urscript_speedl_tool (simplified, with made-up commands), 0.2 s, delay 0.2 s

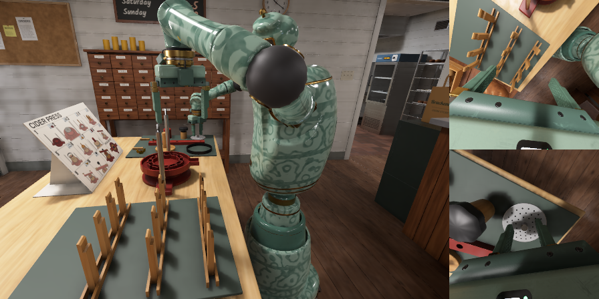R -166 405 1341, -1 100 -1, 72 1 70, 45. L -105 121 554, 0 100 0, 87 0 49, 110. Base. Camera 442, 1 36 93, 100 -2 0

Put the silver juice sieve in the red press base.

right: speedl(in_tool([0.000, 0.000, 0.000, 0.00, 0.00, 0.00]), a=5)
right: rq_move(151)
left: speedl(in_tool([0.000, 0.000, 0.000, 0.00, 0.00, 0.00]), a=5)
left: rq_move(0)
set_base([0.000, 0.000, 0.00])
